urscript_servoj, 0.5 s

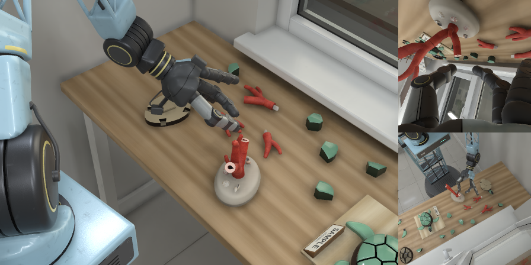R joints -49 48 -25 127 -73 37 57, 600 26 150, 36 -72 -60, 77 59 -24, 36, tips 0 -31 176, 30 122 159, 0 28 178, -30 124 157. Torso joints 559. Base. Camera -104 -457 945, 55 45 -71, 64 -77 1
servoj([-0.8502, 0.8381, -0.4307, 2.2126, -1.2661, 0.6458, 0.9961])
rq_move(195)
set_thumb([0.000, -0.031, 0.176])
set_index([0.030, 0.122, 0.159])
set_middle([0.000, 0.028, 0.178])
set_ring([-0.030, 0.124, 0.157])
set_torso([0.559])
set_base([0.000, 0.000, 0.0000])

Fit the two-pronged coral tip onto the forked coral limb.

servoj([-0.6428, 0.7101, -0.3513, 2.1771, -1.2677, 0.4919, 0.4981])
rq_move(194)
set_index([0.030, 0.125, 0.156])
set_middle([0.000, 0.028, 0.177])
set_base([0.000, 0.000, 0.0001])
